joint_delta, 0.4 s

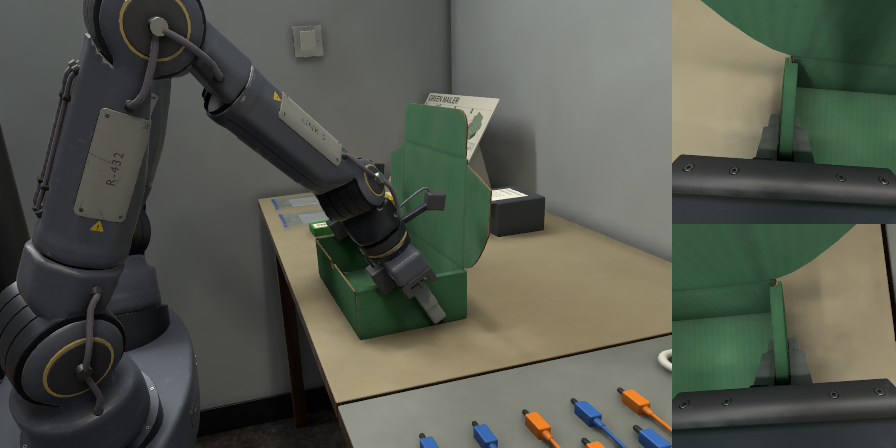R joints -29 30 -17 109 -46 24 51, 526 -132 823, 49 -1 -87, -1 -100 0, 10. L joints -34 32 -22 107 -34 25 41, 528 113 821, 46 -1 -89, -2 -100 0, 10. Torso joints 370. Base. Camera 235 -766 1173, 23 93 -29, 96 -26 -8

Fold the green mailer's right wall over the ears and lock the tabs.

R493513484507482477520498 L498508492509492477507498 T498 B500500500
